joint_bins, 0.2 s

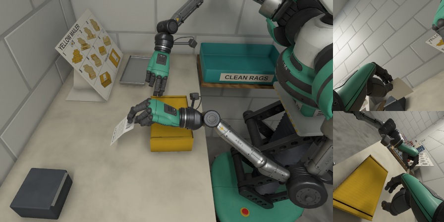R joints 121 32 -123 91 -44 36 119, 546 -25 155, 21 2 -98, -1 100 2, 30, tips 15 25 124, 24 69 126, 6 69 126, -10 40 66, -21 39 60. L joints 14 18 -17 119 -34 -37 47, 603 175 194, 83 4 -55, -55 -3 -84, 0, tips 15 -43 124, 23 -54 125, 6 -54 125, -10 -42 56, -22 -41 51. Torso joints 228. Base. Camera 493 626 670, 2 -72 -69, -100 -4 2

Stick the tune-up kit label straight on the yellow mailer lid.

128 128 128 128 128 128 128 79 128 128 128 128 128 128 128 128 128 128 128 128 128 128 128 114 112 111 142 95 117 133 0 128 128 128 128 128 128 128 128 128 128 128 128 128 128 128 128 128 128 128
